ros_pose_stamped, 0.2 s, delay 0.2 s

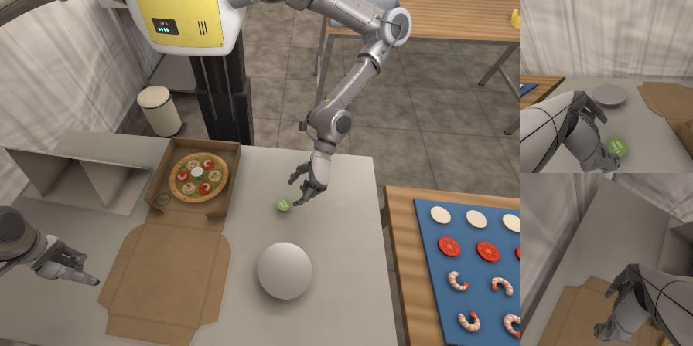R 738 -115 1001, 16 62 -77, -21 -74 -64, 31, tips 13 18 134, 17 84 136, 6 47 80, -10 44 71. L 416 348 943, 17 -55 -82, -95 -31 1, 39, tips 12 -13 134, 16 -89 136, 7 -47 80, -11 -43 71. Base. Camera 787 313 1603, -54 -10 -84, -14 99 -3
right_pose: {position: {x: 0.7384, y: -0.1147, z: 1.0009}, orientation: {x: -0.932, y: 0.125, z: -0.042, w: 0.338}}
right_gripper: {position: 0.0313}
right_thumb: {thumb_x: 0.0132, thumb_y: 0.0177, thumb_z: 0.1341}
right_index: {index_x: 0.0165, index_y: 0.0836, index_z: 0.1356}
right_middle: {middle_x: 0.0063, middle_y: 0.0468, middle_z: 0.0803}
right_ring: {ring_x: -0.0105, ring_y: 0.0435, ring_z: 0.0715}
left_pose: {position: {x: 0.4159, y: 0.3476, z: 0.9428}, orientation: {x: 0.772, y: -0.559, z: 0.243, w: 0.180}}
left_gripper: {position: 0.0391}
left_thumb: {thumb_x: 0.0123, thumb_y: -0.0126, thumb_z: 0.1344}
left_index: {index_x: 0.0165, index_y: -0.0893, index_z: 0.1355}
left_middle: {middle_x: 0.0066, middle_y: -0.0465, middle_z: 0.0798}
left_ring: {ring_x: -0.0108, ring_y: -0.0435, ring_z: 0.0714}
base: {forward: 0.0000, left: 0.0000, turn_left: 0.000}

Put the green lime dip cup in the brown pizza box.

right_pose: {position: {x: 0.7383, y: -0.1149, z: 1.0010}, orientation: {x: -0.932, y: 0.125, z: -0.042, w: 0.338}}
right_gripper: {position: 0.0306}
right_thumb: {thumb_x: 0.0132, thumb_y: 0.0171, thumb_z: 0.1341}
right_index: {index_x: 0.0164, index_y: 0.0836, index_z: 0.1348}
right_middle: {middle_x: 0.0069, middle_y: 0.0469, middle_z: 0.0803}
right_ring: {ring_x: -0.0110, ring_y: 0.0435, ring_z: 0.0715}
left_pose: {position: {x: 0.4196, y: 0.3663, z: 0.9346}, orientation: {x: 0.770, y: -0.563, z: 0.240, w: 0.178}}
left_gripper: {position: 0.0395}
left_thumb: {thumb_x: 0.0129, thumb_y: -0.0122, thumb_z: 0.1345}
left_index: {index_x: 0.0165, index_y: -0.0895, index_z: 0.1355}
left_middle: {middle_x: 0.0066, middle_y: -0.0466, middle_z: 0.0791}
left_ring: {ring_x: -0.0108, ring_y: -0.0435, ring_z: 0.0706}
